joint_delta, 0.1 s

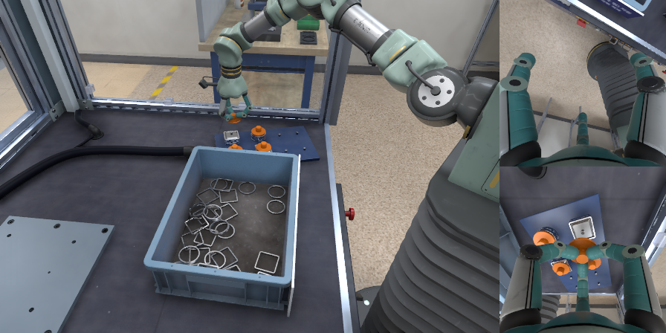R joints 36 117 -93 72 -59 62 -85, 54 -774 110, 0 1 -100, -99 -11 0, 15, tips 0 -15 132, 13 7 131, -14 8 132. L joints 120 25 -94 89 -105 123 -68, 482 108 377, 0 0 -100, 0 -100 0, 142, tips 0 82 147, 71 -41 147, -71 -41 147. Torso joints 383. Base. Camera 702 -100 703, -55 -51 -65, -68 74 0

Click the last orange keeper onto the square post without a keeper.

R497491507482498507495485t500508496i490494493m511493492 L500501500502500500500500
